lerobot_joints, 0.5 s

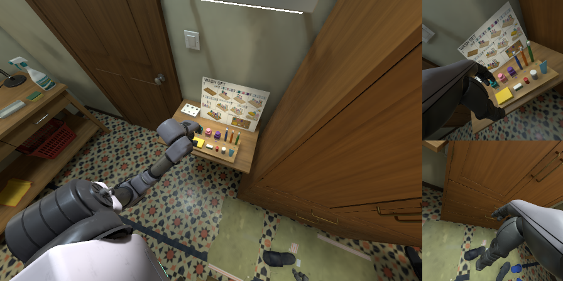R joints -41 21 129 5 -50 17, 270 -330 83, 0 0 -100, 100 0 0, 96, tips 15 -12 123, 26 105 124, 5 106 125, -16 106 122, -40 102 103. L joints -3 21 137 3 -100 32, 400 360 263, 0 0 -100, -92 -40 0, 67, tips 15 -6 124, 24 -88 126, 5 -88 126, -11 -40 66, -27 -38 59. Torso joints 539. Base. Head 45 60. Camera 207 47 856, 35 36 -87, 71 -70 0
{"right_j1.pos": -41.2, "right_j2.pos": 20.9, "right_j3.pos": 128.7, "right_j4.pos": 5.5, "right_j5.pos": -49.8, "right_j6.pos": 17.0, "right_grip.pos": 100, "right_thumb_x.pos": 15.0, "right_thumb_y.pos": -12.1, "right_thumb_z.pos": 123.1, "right_index_x.pos": 25.9, "right_index_y.pos": 105.5, "right_index_z.pos": 124.4, "right_middle_x.pos": 5.0, "right_middle_y.pos": 106.4, "right_middle_z.pos": 125.3, "right_ring_x.pos": -16.1, "right_ring_y.pos": 106.2, "right_ring_z.pos": 121.7, "right_little_x.pos": -39.7, "right_little_y.pos": 102.0, "right_little_z.pos": 103.2, "left_j1.pos": -3.5, "left_j2.pos": 21.0, "left_j3.pos": 137.3, "left_j4.pos": 2.8, "left_j5.pos": -100.3, "left_j6.pos": 32.4, "left_grip.pos": 70, "left_thumb_x.pos": 14.8, "left_thumb_y.pos": -6.0, "left_thumb_z.pos": 124.4, "left_index_x.pos": 24.2, "left_index_y.pos": -87.8, "left_index_z.pos": 125.8, "left_middle_x.pos": 5.0, "left_middle_y.pos": -87.8, "left_middle_z.pos": 125.6, "left_ring_x.pos": -11.3, "left_ring_y.pos": -40.4, "left_ring_z.pos": 65.9, "left_little_x.pos": -27.1, "left_little_y.pos": -37.6, "left_little_z.pos": 58.9, "t1.pos": 539.1, "forward.pos": 0.0, "left.pos": 0.0, "turn_left.pos": 0.0, "pan.pos": 45.3, "tilt.pos": 59.9}

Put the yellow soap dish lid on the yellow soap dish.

{"done": true}
